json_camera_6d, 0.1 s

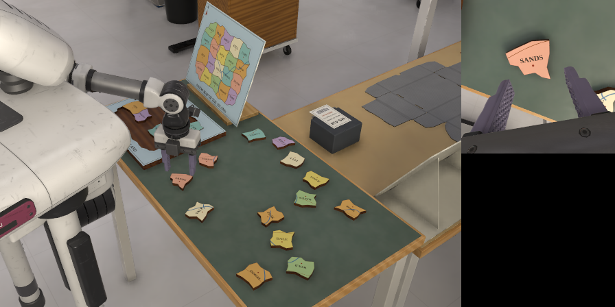R -135 39 1417, 0 78 63, 96 16 -21, 60. Base. Camera 973, -1 -78 -62
{"arm": {"position": [-0.135, 0.039, 1.417], "rotation": [0.267, -0.604, 0.751, 0.964, 0.163, -0.211], "gripper": 0.060}, "base": [0.000, 0.000, 0.000]}

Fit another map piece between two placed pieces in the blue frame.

{"arm": {"position": [-0.108, 0.077, 1.375], "rotation": [0.358, -0.579, 0.733, 0.934, 0.219, -0.284], "gripper": 0.060}, "base": [0.000, 0.000, 0.000]}
